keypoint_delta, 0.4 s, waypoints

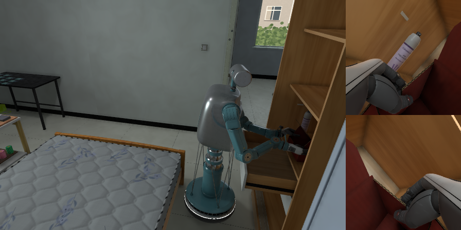R 951 870 1265, 98 14 15, 15 -2 -99, 0, tips 15 38 123, 21 53 125, 4 52 125. L 985 872 1473, 88 14 -45, -46 2 -89, 0, tips 15 -37 123, 21 -53 124, 5 -53 125. Base. Camera 1118, 1 44 90, 100 -1 0

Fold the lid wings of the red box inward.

R502502501499501500499501500t501510497i500495498m500497499 L502501500501502502497502494t501493497i500505498m499501499 B500500500
